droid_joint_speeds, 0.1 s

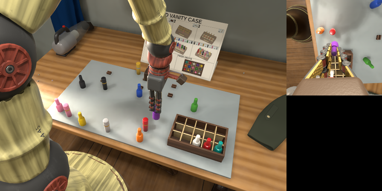R joints 4 9 40 103 2 28 -102, 497 -31 181, 0 1 -100, 99 10 0, 14. Torso joints 315. Base. Camera -22 -247 820, 61 32 -72, 45 -89 -1

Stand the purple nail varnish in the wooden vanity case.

[0.51, 0.06, -0.02, -0.07, 0.00, 0.03, -0.51, 1.00, 0.000, 0.000, 0.000, 0.00]
